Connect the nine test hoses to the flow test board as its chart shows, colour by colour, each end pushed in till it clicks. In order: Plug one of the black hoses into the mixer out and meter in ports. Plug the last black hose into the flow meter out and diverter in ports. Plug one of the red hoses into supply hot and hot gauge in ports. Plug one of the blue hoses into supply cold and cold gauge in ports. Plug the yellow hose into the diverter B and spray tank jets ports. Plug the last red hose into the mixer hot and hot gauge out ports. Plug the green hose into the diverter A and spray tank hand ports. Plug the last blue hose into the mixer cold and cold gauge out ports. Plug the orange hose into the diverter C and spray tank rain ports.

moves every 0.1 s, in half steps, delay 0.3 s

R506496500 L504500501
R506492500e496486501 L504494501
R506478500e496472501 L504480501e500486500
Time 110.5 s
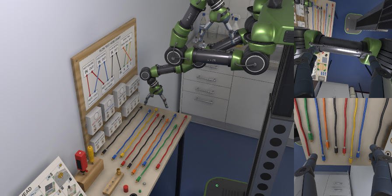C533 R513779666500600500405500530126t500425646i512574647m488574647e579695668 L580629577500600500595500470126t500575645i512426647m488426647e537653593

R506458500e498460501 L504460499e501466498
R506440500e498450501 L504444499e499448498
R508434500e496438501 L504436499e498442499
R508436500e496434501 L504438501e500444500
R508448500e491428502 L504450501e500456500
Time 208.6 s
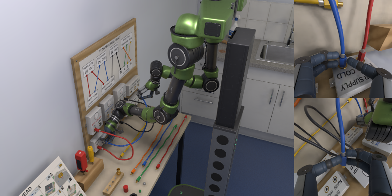C533 R489752641439578486437441450007t500489626i512513631m488513632e594724644 L436795588468592478455464418022t500521629i512481630m488481631e523721560

R562526457501510498500 L533436501504494501500i500501500
R586538439501514496500 L529432500506494502500
R599548431502514494500 L523424498508492500500
R601554425504510493500 L519414493508490500500t500499500
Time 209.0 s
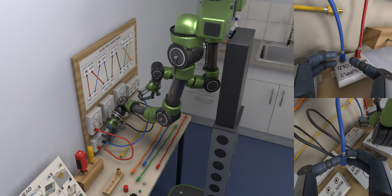C533 R494755638439578488435442451007t500489626i512513631m488513632e599724645 L440787588468592478456465417025t500522630i512479631m488480630e528722557

R595560421504506493500m500486492 L516404488511488499500
R577564412506498493500t500513492i500485491m500484491 L516396473513486498500
R557564404507488491500t500515490i500483489m500483489 L516392457516484494500
R517554397507476491500t500516489m500482488 L512398430518482495500
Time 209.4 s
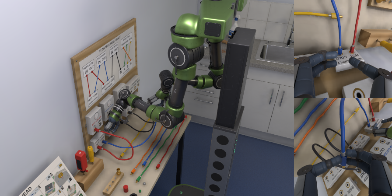C533 R510763626441580494430445455007t500489626i512513631m488513632e609722653 L444773587468593482461469413024t500521630i512480631m488480630e531723554

R480538396505466491500 L507412410520482495500
R438516405504458493500 L499438396521482498500
R408496422504456495500 L494464390521484498500
R384480448505456495500 L492490391519484499500
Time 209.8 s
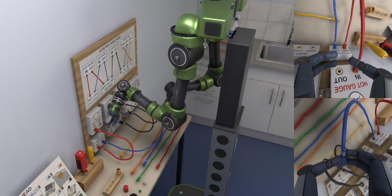C533 R515773610445583492433450445006t500490626i512513631m488513632e603723655 L446756578472595489468480407024t500521630i512480631m488480630e534724550

R373470472507460496500t500514491i500484490m500484490 L491508400516484501500
R368464496507464496500t500516489i500483489m500482488 L492522412514482502500
R368462510509466496500 L492532425512482503500
R368464518510470495500 L493538438512484503500
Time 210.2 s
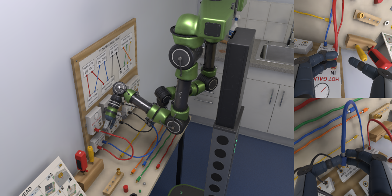C533 R497771599451585482447454429006t500490626i512513631m488513632e587724644 L444753561474597498477492403024t500521630i512480631m488480630e538724545

R367466520511472491500 L492540448510484501500
R369472515512474489500 L490540462508484500500
R375478508510476488500 L489538474507486498500
R402484501507480490500 L492530485505488497500
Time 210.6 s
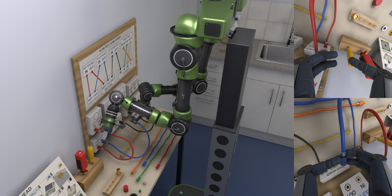C533 R475766601458588478460460418006t500490626i512513631m488513632e568722635 L442759549473596503487499401024t500521630i512480631m488480630e541724544

R432488497504486493500 L496520493
R468492497
Rt500513492i500485491m500485490 L502500501
Rt500511494i500487492m500487492
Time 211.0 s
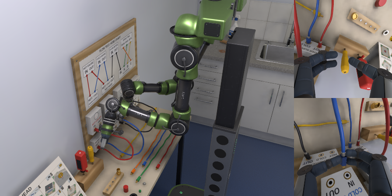C533 R456763602468592477468466412006t500490626i512513631m488513632e550715630 L440765545475597504494503400024t500521630i512480631m488480630e539724544

hold
hold
hold
R483498508
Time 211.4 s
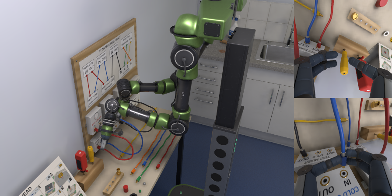C533 R455763601468592477469467411007t500489626i512513631m488513632e548714629 L440765545475597504494503400024t500521630i512480631m488480630e539724544

R468496516501502498500
R463496521
R468496518
R473498515
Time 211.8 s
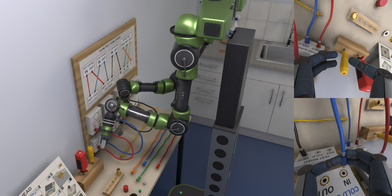C533 R453763602468592477468467411007t500489626i512513631m488513632e546713629 L440765545475597504494503400024t500521630i512480631m488480630e539724544

R475498514
hold
R492498506t500512493m500486491
Rt500514492i500485491m500484490
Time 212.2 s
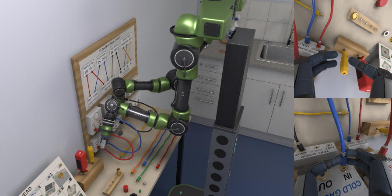C533 R447763605469592477468467411007t500489626i512513631m488513632e541711629 L440765545475597504494503400024t500521630i512480631m488480630e539724544

Rt500515490i500483489m500483489
Rt500516489m500482488
hold
R492496506
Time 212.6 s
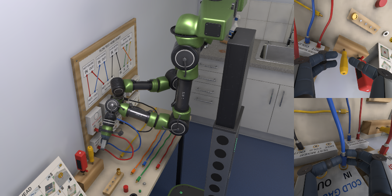C533 R446763605469592477468467411006t500490626i512513631m488513632e540710629 L440765545475597504494503400024t500521630i512480631m488480630e539724544

R485496508
R478496512
R471496515
R468496516 L501500502
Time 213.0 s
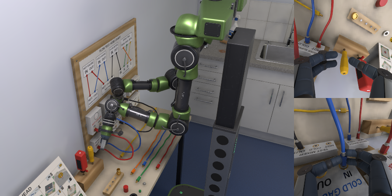C533 R446763605469592477468467411006t500490626i512513631m488513632e539710629 L440765545475597504494503400024t500521630i512480631m488480630e539724544

R471496513
R483496508
R498498499
R505498497
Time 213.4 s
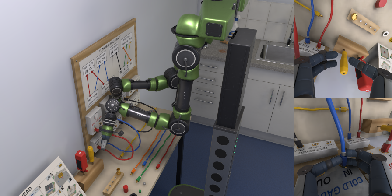C533 R444763606470593477468468411006t500490625i512513631m488513632e537708629 L441765545474597504494503400024t500521630i512480631m488480630e539724544

R507498498499500502500
hold
hold
hold
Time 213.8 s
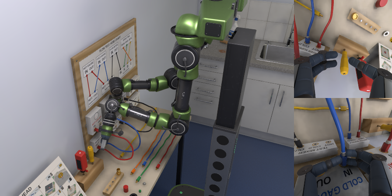C533 R444763606469592477468467411006t500490625i512513631m488513632e538709629 L440765546475597504494503400024t500521630i512480631m488480630e539724544

Rt500515491i500484490m500483489
Rt500514491m500484489
R502498501t500509495i500490493m500489492
R500498500t500498501i500499497m500499496
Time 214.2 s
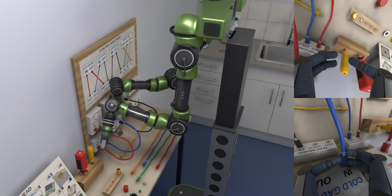C533 R444763606469592477468467411006t500490625i512513631m488513632e539709629 L440765546475597504494503400024t500521630i512480631m488480630e539724544

Rt500490503i500507499m500506498
Rt500489504i500507499m500507499
R503494503t500489504i500508500m500507500
R507488504i500504501m500503501
R520472510t500499500i500501500 L503494503500498500500
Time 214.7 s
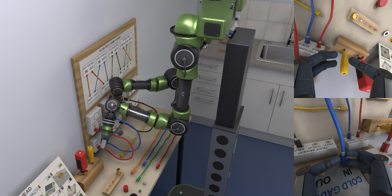C533 R444763606469592477468467411017t500483628i512517630m488517630e539709629 L440765545475597504494503400024t500521630i512480631m488480630e539724544

R533460516499502502500t500501500 L506490508502496501500
R553454532498508508500 L511474520509490505500
R567456550496514513500t500501500 L515460535516484509500
R581466573495522519500 L518446555523480513500
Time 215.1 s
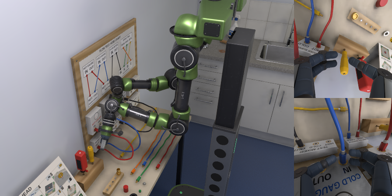C533 R446759607468592477468467411026t500478629i512521630m488520631e541711629 L440765546475597504495503400024t500521630i512480631m488480630e539724544

R589472590493528523500 L518440576527478514500
R594478600493534523500 L515444594531480515500
R596482602494536521500 L512450605531482515500
R594488602493540519500 L511460615531484515500
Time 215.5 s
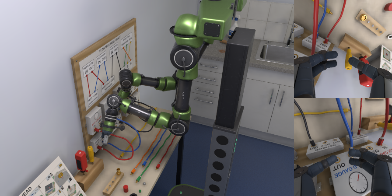C533 R458753617457588479462461416025t500478630i512520630m488520631e556719636 L442757554468594512505514401024t500521630i512480631m488480630e540724544

R592494599494542515500 L512466624531484515500
R589502596495544511500 L515474629534484514500
R583508595496544507500 L519480630534484514500
R578518591497546503500 L524488626535482510500
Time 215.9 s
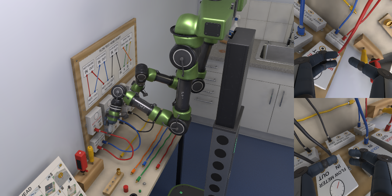C533 R473750634444581486449453428025t500478630i512520630m488520631e576724642 L444750573458587524513532406024t500521630i512480631m488480630e540724544

R572528589496546501500 L530494621533478507500
R565542585497548497500 L533502611532476503500
R558550581495548495500 L536508600531472501500
R551560577496548491500 L538518586528470496500
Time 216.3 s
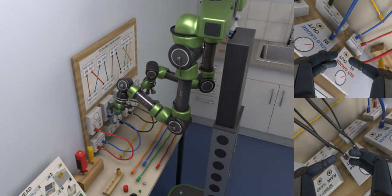C533 R486753650439579500434449444025t500478630i512520630m488520631e591724644 L447747594449579534520550416024t500521630i512480631m488480630e539724545

R546568573495548488500 L538528571526468491500
R542576570496546486500 L538538557522466488500
R539580567496546484500 L536548541516464486500
R536582564496546484500 L535560524511462482500
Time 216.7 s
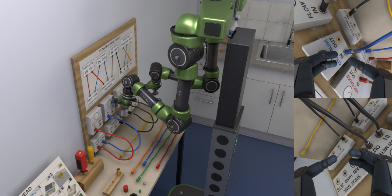C533 R495762664444582513420451466025t500478630i512520630m488520631e596724643 L453749610443574537534562429024t500521630i512480631m488480630e539724546

R534586562494546484500 L532572511505460481500
R533586559494544484500 L530584498498460477500
R531586559494544484500 L529596487493460475500
R532582555497542482500 L526604474486464475500
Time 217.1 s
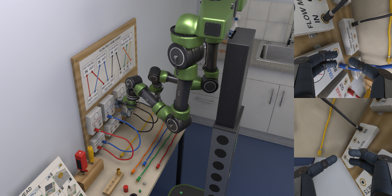C533 R501777675457587524410458490025t500478630i512520630m488520631e594724643 L458759615443576530554563444024t500521630i512480631m488480630e539724547

R529578552496542484500 L527612464482466474500
R529570546496538486500 L525616455480470476500
R527564543497536489500 L527618448476474474500
R527554537498532491500 L529614444476478476500
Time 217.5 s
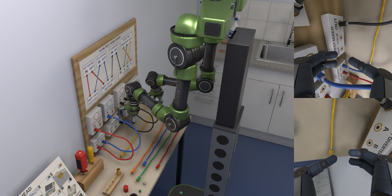C533 R507791685472591530407467514025t500478630i512520630m488520631e587724644 L463776612449585513573551455024t500521630i512480631m488480630e537724549

R524548532500530492500 L529606442475484478500
R518536524500522494500 L524584451480488482500
R514524516499516496500 L519560464485492485500
R508512509 L512534479492496491500
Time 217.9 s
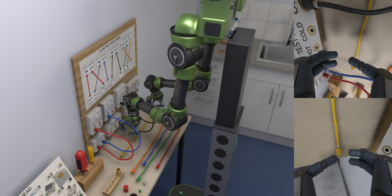C533 R511801692484593533410473533025t500478630i512520630m488520631e581724647 L467796603461592494585534460024t500521630i512480631m488480630e534724552

R505504504500504500500
L503502497498500499500
hold
L501498498
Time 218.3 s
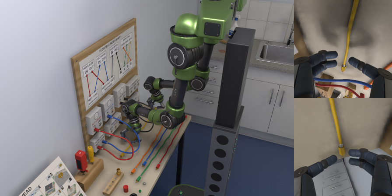C533 R513805694488593534412474540025t500478630i512520630m488520631e579724648 L470804598467593487588526461024t500521630i512480631m488480630e532723554

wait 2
R498506499499500498500
R496514501498498493500
R493526502495496488500
R493534504493496488500
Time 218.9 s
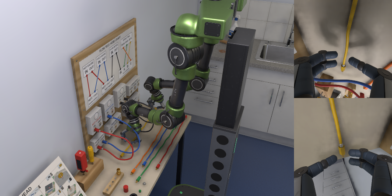C533 R513805695488593534412474540025t500478630i512520630m488520631e579724648 L469804598467593486588525460024t500521630i512480631m488480630e531723554

R495534503495498490500
R498530501
R501520498
R501512498
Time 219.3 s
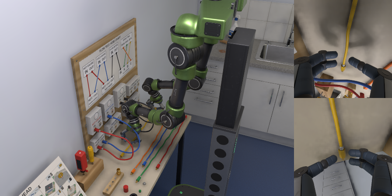C533 R512809695493595531410481539025t500478630i512520630m488520631e572723651 L469804598467593486588526460024t500521630i512480631m488480630e531723554

hold
hold
R501504498
L500500500
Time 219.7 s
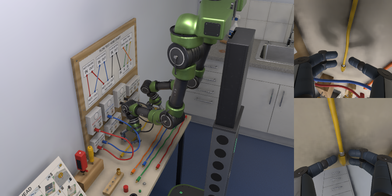C533 R511812695495595530410483539024t500479629i512520630m488520631e571723652 L470804598467593486588526460024t500521630i512480631m488480630e531723554

Rt500499502
Rt500498502
R501504498t500503502i500495501m500495500
R501506498t500504501i500495500
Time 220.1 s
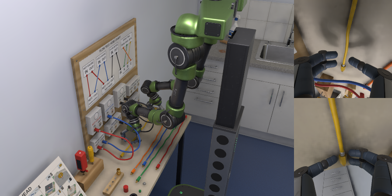C533 R511813695495595530409483539023t500480628i512520630m488520631e570723652 L470804598467593486588526460024t500521630i512480631m488480630e531723554

R501508498i500495500m500495500
R500510500t500504501i500495500m500495500
R500510500t500503501i500495500m500495500
Rt500498502i500495500m500500499
R502510501t500501500i500497498m500496498
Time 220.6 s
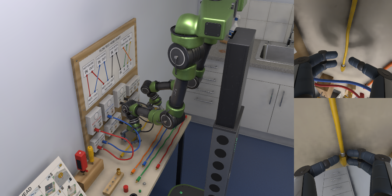C533 R512813695495595530409483539014t500485628i512516631m488516631e570722652 L470804598467593486588526460024t500521630i512480631m488480630e531723554

Rt500509495i500492495m500490495
R502506501t500516489i500487492m500485492
R502496501t500518488i500485491m500483490
R504482501503500505500
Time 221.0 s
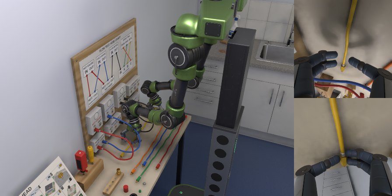C533 R511813695495595530409483539011t500486627i512513630m488515631e570722652 L470804598467593486588526460024t500521630i512480631m488480630e531723554

R507464504505500510500t500515490
R519456520507500512500t500513492m500484490
R532460540505500512500t500510495i500488493m500487492 L502498499
R545474567504500509500t500509496i500488494m500488493 L498498499
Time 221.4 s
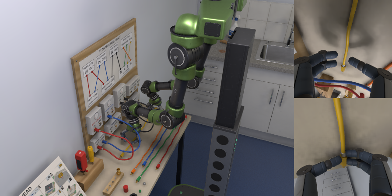C533 R511812695494595531410481539007t500490625i512513630m488514631e573723651 L469804598467593486588525460024t500521630i512480631m488480630e531723554

R550486587 L489496501496498501500
R547494590 L491498508
R541498582t500511494i500487493m500487493 L502502513500500500500
R530498561t500513492i500486491m500485491 L515504519
